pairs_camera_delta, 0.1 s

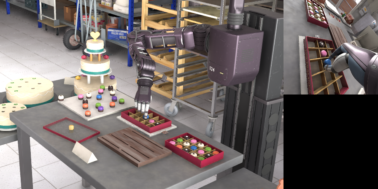R 17 83 1932, -3 93 37, -10 37 -92, 10, tips 13 23 105, 13 55 106, 6 37 60, -8 34 53, -18 33 48. Base. Camera 828, 3 -93 -37

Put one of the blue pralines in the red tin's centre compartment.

position x=+0 y=+1 z=+0 grip=-10 thumb thumb_x=+1 thumb_y=+3 thumb_z=-1 index index_x=+0 index_y=-3 index_z=-1 middle middle_x=+0 middle_y=+0 middle_z=+1 ring ring_x=+0 ring_y=+0 ring_z=-1 little little_x=+0 little_y=+0 little_z=+0
